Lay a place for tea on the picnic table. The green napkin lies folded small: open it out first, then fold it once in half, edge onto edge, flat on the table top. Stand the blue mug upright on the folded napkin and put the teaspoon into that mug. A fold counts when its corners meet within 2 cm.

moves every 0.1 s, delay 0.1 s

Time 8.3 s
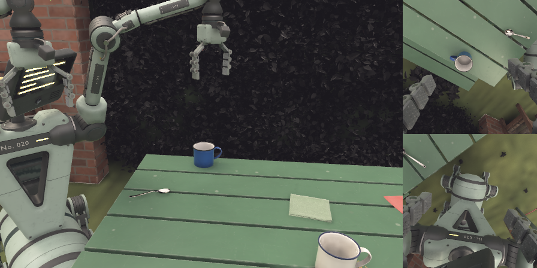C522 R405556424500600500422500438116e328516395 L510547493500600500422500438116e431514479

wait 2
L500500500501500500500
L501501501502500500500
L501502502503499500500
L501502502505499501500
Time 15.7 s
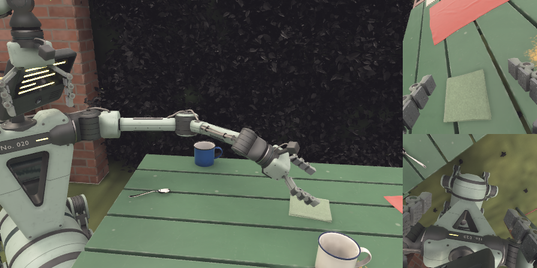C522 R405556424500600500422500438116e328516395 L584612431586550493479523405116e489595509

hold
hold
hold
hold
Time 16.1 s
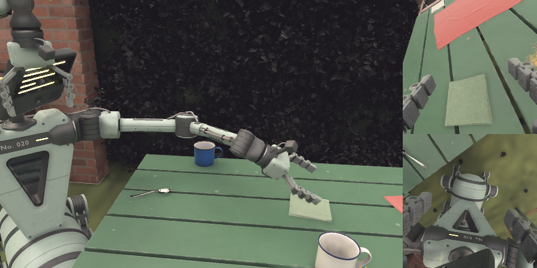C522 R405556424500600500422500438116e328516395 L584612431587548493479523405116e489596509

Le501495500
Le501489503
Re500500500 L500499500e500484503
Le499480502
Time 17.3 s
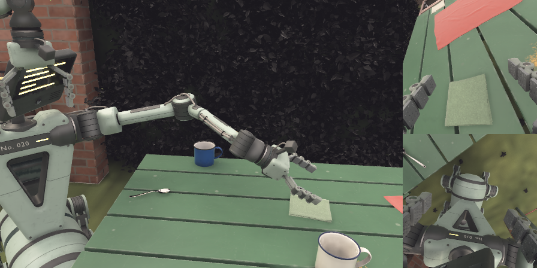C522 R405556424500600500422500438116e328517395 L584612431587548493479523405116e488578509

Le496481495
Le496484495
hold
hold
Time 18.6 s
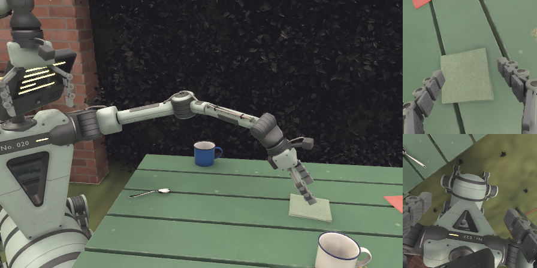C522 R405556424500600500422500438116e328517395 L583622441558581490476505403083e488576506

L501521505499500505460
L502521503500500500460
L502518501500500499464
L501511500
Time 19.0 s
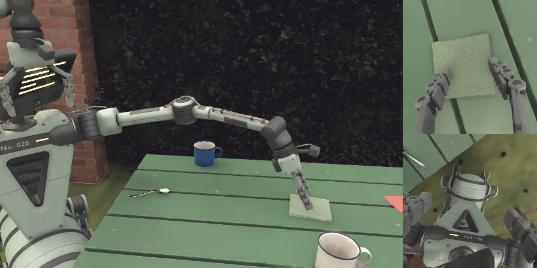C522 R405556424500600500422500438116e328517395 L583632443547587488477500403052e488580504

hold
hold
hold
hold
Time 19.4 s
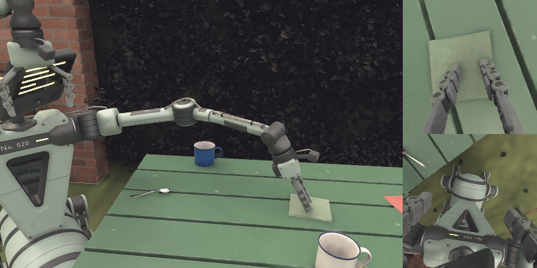C522 R405556424500600500422500438116e328517395 L584634443548587488477500403034e489581504

hold
L500501500
L500503500
L500505500
L500506500
L500506500
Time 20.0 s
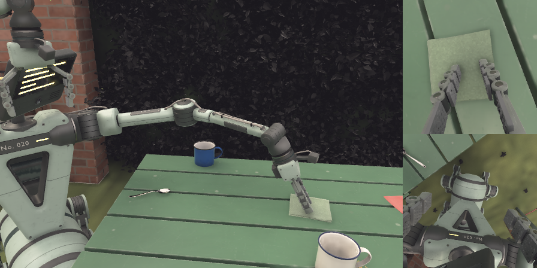C522 R405556424500600500422500438116e328517395 L584635443548587488477500403034e489581504

L500500500
hold
hold
hold
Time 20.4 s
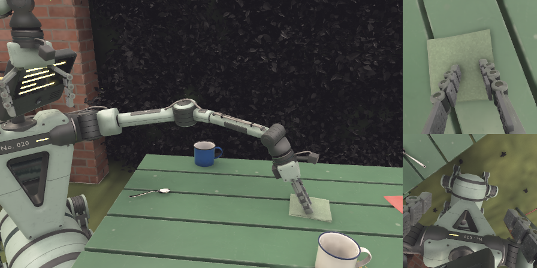C522 R405556424500600500422500438116e328517395 L584635443548587488477500403034e489581504

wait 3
L499503500
L498506500501500501500
L494509500
L489510501
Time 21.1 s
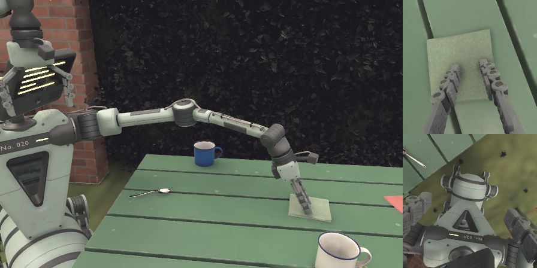C522 R405556424500600500422500438116e328517395 L583635443548587489477500403034e489582504

L482510502500500502500
L477509502501500503500
L473508502
L470508502501500503500
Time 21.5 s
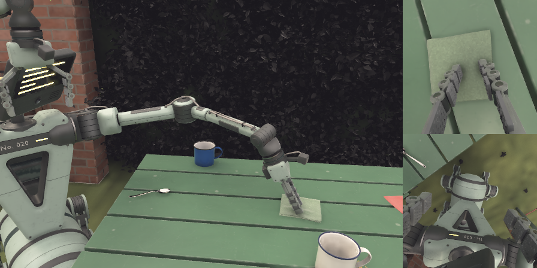C522 R405556424500600500422500438116e328517395 L573635443547587489477500403034e488581513

L469507503501500504500
L469507502
L469507502501499503500
L470507502501499503500
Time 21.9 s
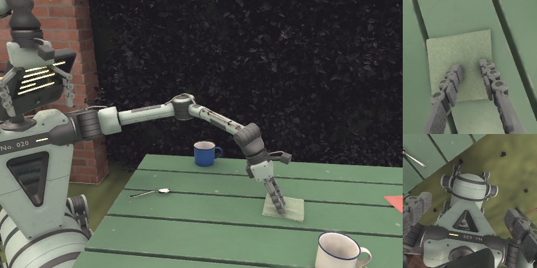C522 R405556424500600500422500438116e328517395 L560635443545589489477500403034e487581521

L470507502501500504500
L470506502
L469506502501500503500
L469506501501500503500
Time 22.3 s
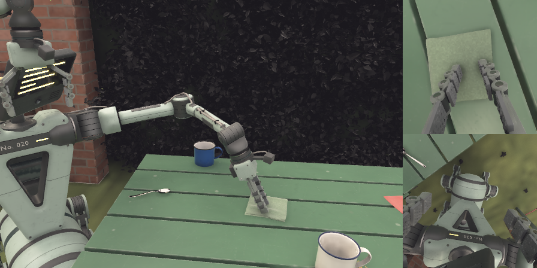C522 R405556424500600500422500438116e328517395 L547635443543590490477500403034e485582527

L469505501501500504500
L469505502
L468505502501500503500
L468505502
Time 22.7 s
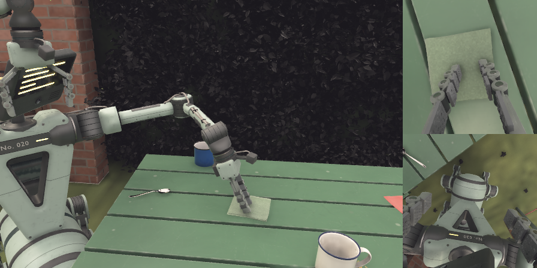C522 R405556424500600500422500438116e328517395 L534635444541591490477500403034e484583531

L470505501501500503500
L471504501
L470504501501499503500
L469504501501500503500
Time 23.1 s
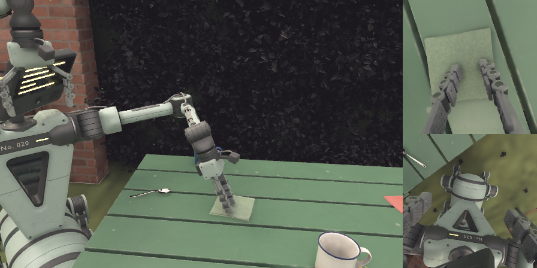C522 R405556424500600500422500438116e328517395 L521635444539592491477500403034e483584534

L469504501501500503500
L469503502501500503500
L469503502501500503500
L469502501
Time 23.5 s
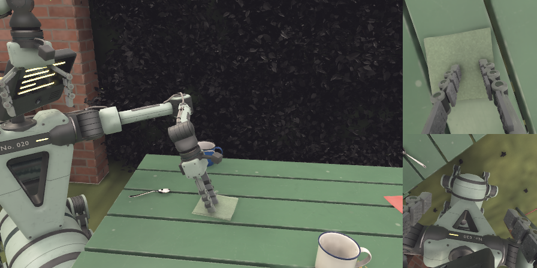C522 R405556424500600500422500438116e328517395 L507635444536593491477500403034e483584535

L469502501501500502500
L469502501
L471502501
L476502501
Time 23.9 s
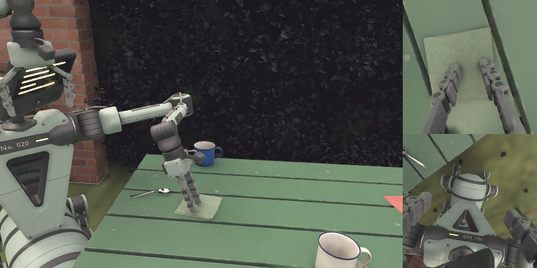C522 R405556424500600500422500438116e328517395 L494635445536593492477500403034e483584534

L482502501
L487503500500500501500
L492503500
hold
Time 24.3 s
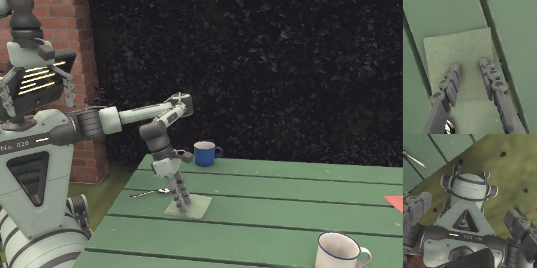C522 R405556424500600500422500438116e328517395 L489635445535593491477500403034e483583534

hold
L500500500500499501488
L499488500500496503500
L498474500500492505500
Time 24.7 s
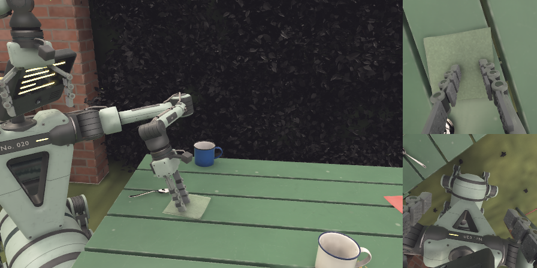C522 R405556424500600500422500438116e328517395 L488633445534594492479500402031e483583533

L497475500499482510500
L495485500498471515500
L494494499498467518500e502493490
L493499499499468517500
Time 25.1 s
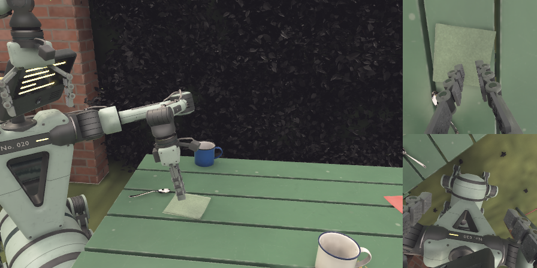C522 R405556424500600500422500438116e328517395 L487626445518598499511497401022e484580530

L494502499499474514500
L496504499499481510500
L498503500499490505500
hold
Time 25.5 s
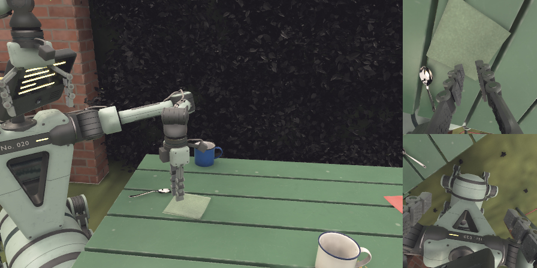C522 R405556424500600500422500438116e328516395 L484627445499600500545501411022e485580528

L500500500
hold
L499501499
L491507495
L484513491500501499500
L487514493
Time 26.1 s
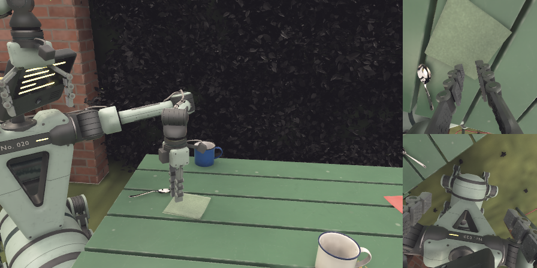C522 R405556424500600500422500438116e328516395 L483628444499600500545500411022e485580528

L494512497
L498512499
L499512500
L500507500
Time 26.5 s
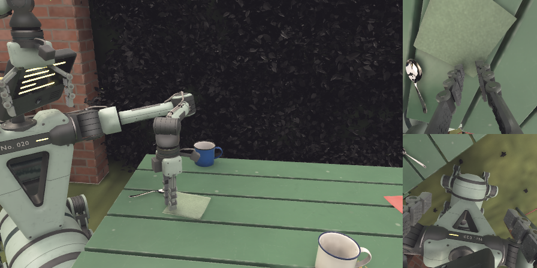C522 R405556424500600500422500438116e328517395 L479634442500600500545500411022e485582526

hold
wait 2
L500501500
L500502500
hold
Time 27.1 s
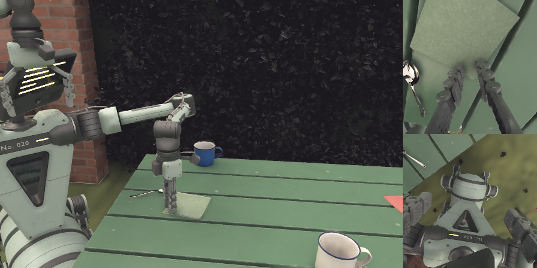C522 R405556424500600500422500438116e328516395 L479636442500600500545500411022e485582526

hold
L500501500500500500490
L500501500500500500490
L500501500500500500490
hold
L500501500500500500490
L500501500500500500494
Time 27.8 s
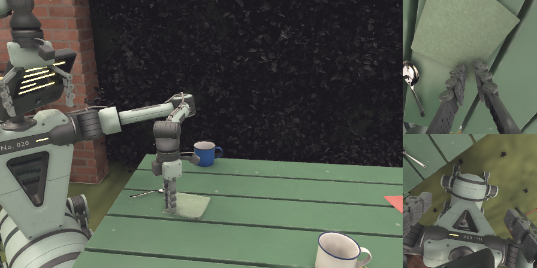C522 R405556424500600500422500438116e328517395 L479636442500600500545500411012e485582526

L500500500500500500494
L500500500500500500494
hold
hold
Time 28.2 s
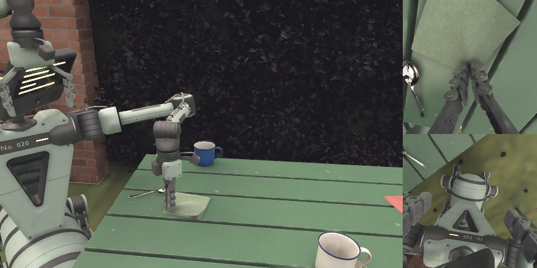C522 R405556424500600500422500438116e328517395 L479636442500600500545500411002e485582526

L500501500500500500495
hold
hold
hold
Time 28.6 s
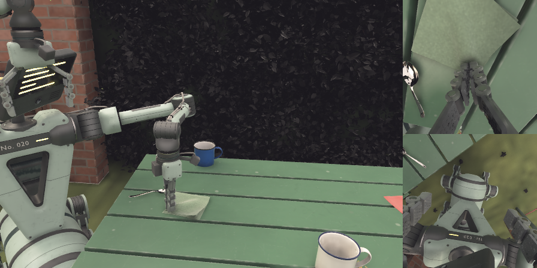C522 R405556424500600500422500438116e328517395 L479636442500600500545500411002e485582526

hold
hold
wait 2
L502485507500508500500
L505471514500516500500
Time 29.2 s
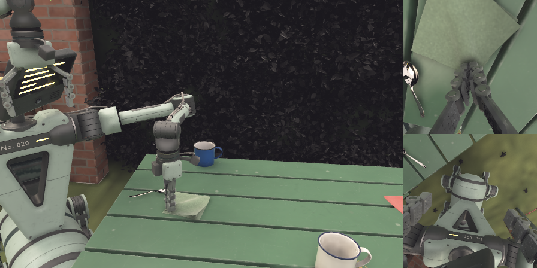C522 R405556424500600500422500438116e328517395 L479634443500600500540500409002e485582527

L506467520500520500500
L507470524501524500500
L509475529501527500500
L511481533500528500500
